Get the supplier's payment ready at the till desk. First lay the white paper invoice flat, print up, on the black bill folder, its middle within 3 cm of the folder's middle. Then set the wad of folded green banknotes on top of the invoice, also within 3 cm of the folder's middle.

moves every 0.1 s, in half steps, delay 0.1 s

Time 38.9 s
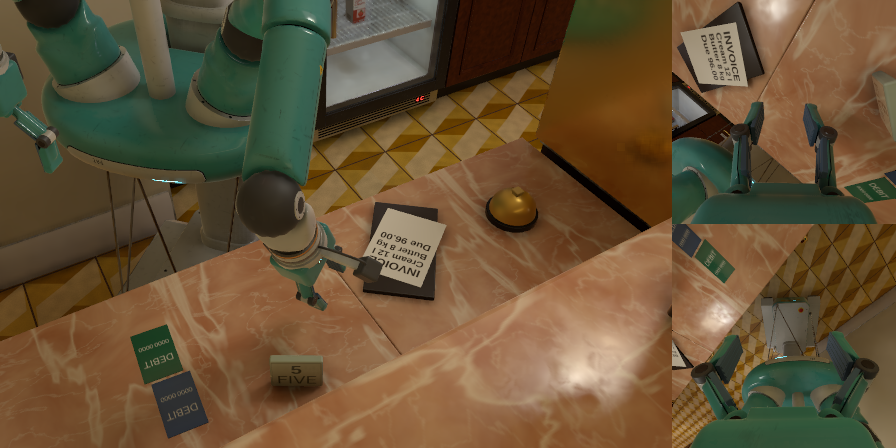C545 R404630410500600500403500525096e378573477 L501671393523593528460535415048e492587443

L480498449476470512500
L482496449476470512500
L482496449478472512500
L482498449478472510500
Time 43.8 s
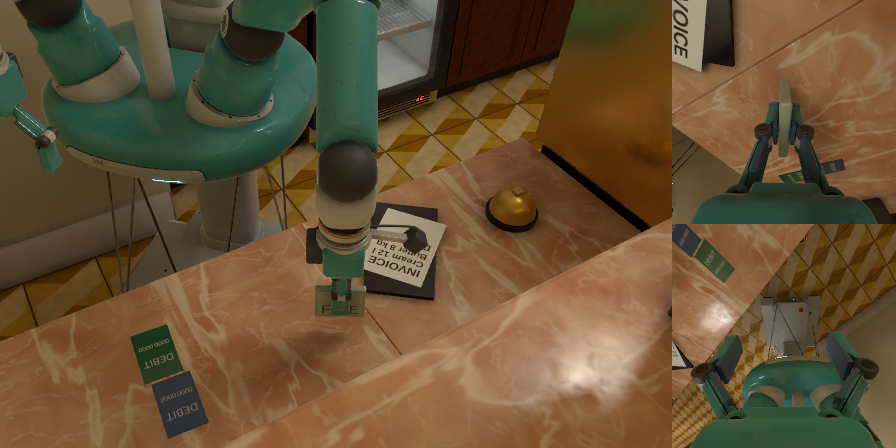C545 R404630410500600500403500525096e378574477 L510677398500600499500499400010e505577459

L556498585
L556500586
L554500587
L554500585
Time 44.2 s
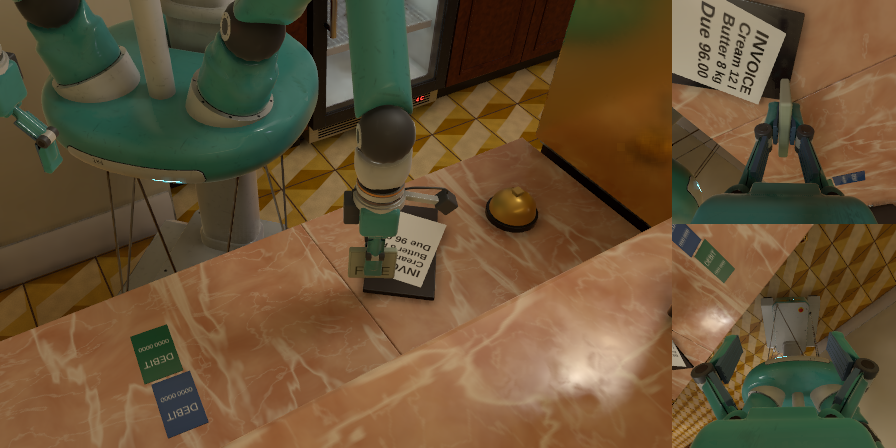C545 R404630410500600500403500525096e378573477 L522678416499600499500499400010e510572471

L550502578
L542506565
L528512544
L514518521
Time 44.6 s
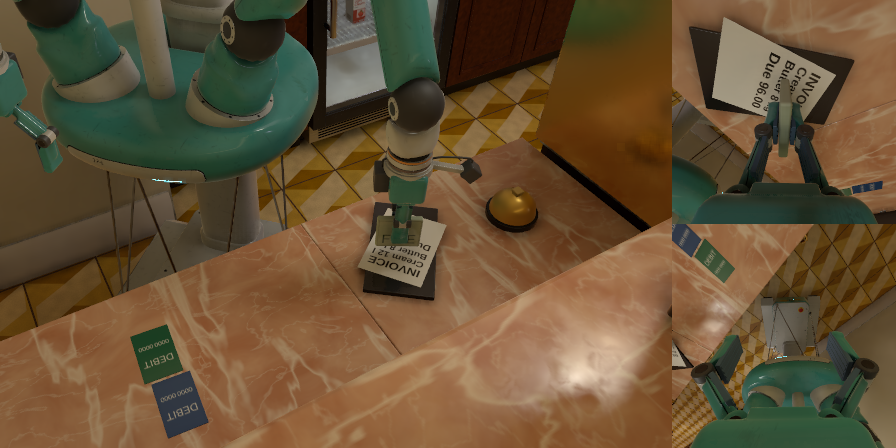C545 R404630410500600500403500525096e378573477 L532679432500600499500499400010e512569478

L504524507
L501524502
L500514500
hold
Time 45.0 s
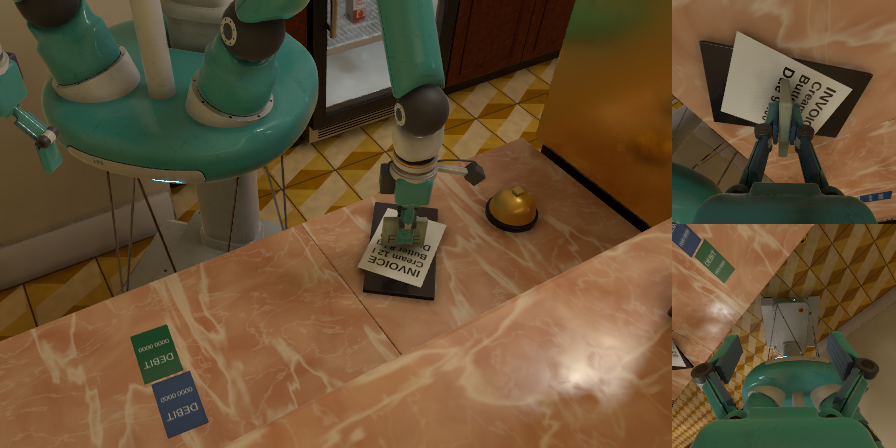C545 R404630410500600500403500525096e378573477 L533684433500600500500500400010e513571476

hold
hold
L500502500500500500526
hold
hold
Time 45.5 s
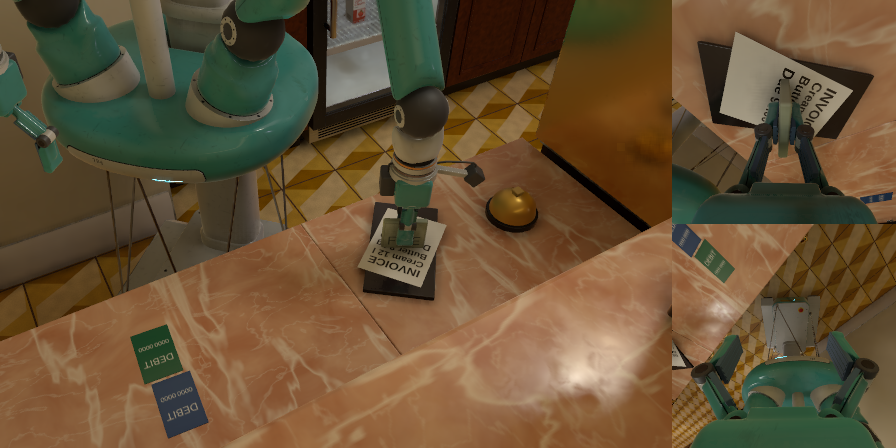C545 R404630410500600500403500525096e378573477 L533684433500600500500500400014e514572476

hold
hold
hold
L501480502500500500512
